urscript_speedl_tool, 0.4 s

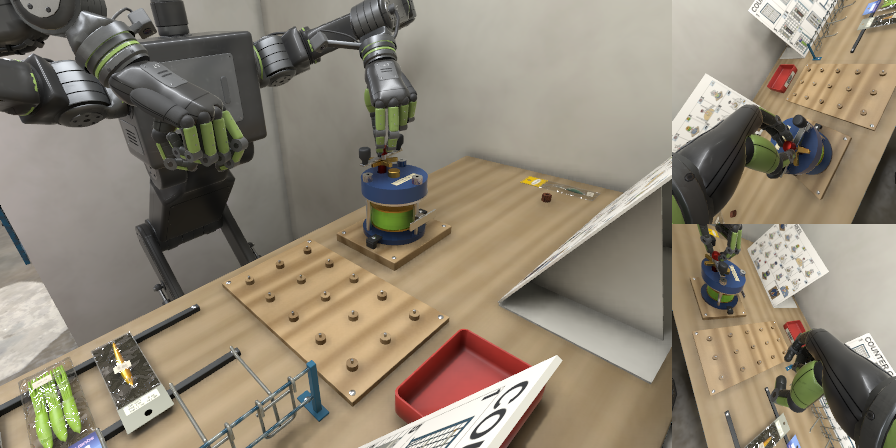R -174 175 455, 0 100 1, 99 0 -15, 13, tips 18 27 106, 18 67 108, 6 43 74, -10 40 66, -22 39 60. L 69 224 679, 1 100 1, -18 -1 98, 11, tips 16 -34 124, 24 -61 125, 6 -60 125, -10 -40 60, -21 -40 54. Base. Camera 408, -3 49 87, 100 7 0

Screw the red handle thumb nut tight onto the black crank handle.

speedl(in_tool([-0.001, -0.001, 0.000, 0.00, 0.00, 0.00]), a=5) # right
rq_move(219) # right
set_thumb([0.000, 0.000, 0.000]) # right
set_index([0.000, 0.000, 0.000]) # right
set_middle([0.000, 0.000, 0.000]) # right
set_ring([0.000, 0.000, 0.000]) # right
set_little([0.000, 0.000, 0.000]) # right
speedl(in_tool([-0.001, -0.003, 0.004, 0.00, 0.01, 1.59]), a=5) # left
rq_move(255) # left
set_thumb([0.000, 0.000, 0.000]) # left
set_index([0.000, 0.000, 0.000]) # left
set_middle([0.000, 0.000, 0.000]) # left
set_ring([0.000, -0.002, -0.003]) # left
set_little([-0.002, -0.002, -0.006]) # left
set_base([0.000, 0.000, 0.000])
